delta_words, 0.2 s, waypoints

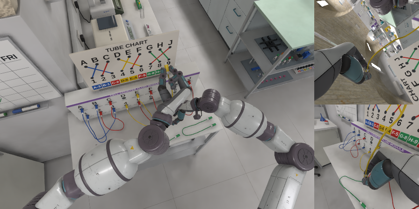R 75 922 357, -26 90 -34, -78 1 62, 0, tips 21 42 153, 24 70 155, 9 55 82. L 39 537 395, -29 -14 95, -96 5 -29, 0, tips 22 -43 153, 25 -72 155, 9 -56 78. Base. Camera 2002, 0 90 44, 100 0 0

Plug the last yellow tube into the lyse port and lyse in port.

R right 8 up 1 tipaway 9 ccw 4 tipright 1 close 1t502515496i502485495m500501497 L left 32 down 39 near 23 tipnear 4 tipright 1 open 1t502485495i502515495m500500500 B500500500
